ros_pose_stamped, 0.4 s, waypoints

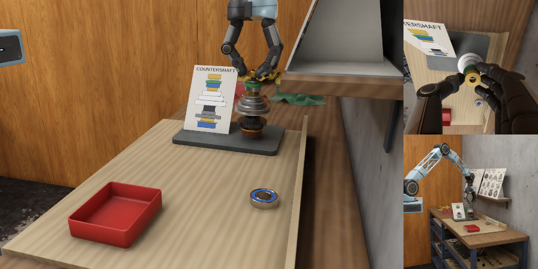R 687 455 209, 3 1 -100, 98 17 3, 33, tips 0 -25 175, 30 20 177, 0 32 178, -30 21 176. Camera 960 -362 373, -42 83 -37, 90 45 -2
pose: {position: {x: 0.6867, y: 0.4553, z: 0.2089}, orientation: {x: 0.643, y: 0.766, z: 0.015, w: 0.008}}
gripper: {position: 0.0329}
thumb: {thumb_x: 0.0000, thumb_y: -0.0247, thumb_z: 0.1750}
index: {index_x: 0.0303, index_y: 0.0198, index_z: 0.1766}
middle: {middle_x: 0.0000, middle_y: 0.0315, middle_z: 0.1785}
ring: {ring_x: -0.0303, ring_y: 0.0211, ring_z: 0.1764}

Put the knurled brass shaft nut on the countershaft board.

pose: {position: {x: 0.6547, y: 0.4482, z: 0.2258}, orientation: {x: 0.633, y: 0.774, z: 0.015, w: 0.008}}
gripper: {position: 0.0182}
thumb: {thumb_x: 0.0000, thumb_y: -0.0178, thumb_z: 0.1725}
index: {index_x: 0.0303, index_y: 0.0198, index_z: 0.1768}
middle: {middle_x: 0.0000, middle_y: 0.0217, middle_z: 0.1762}
ring: {ring_x: -0.0303, ring_y: 0.0207, ring_z: 0.1763}
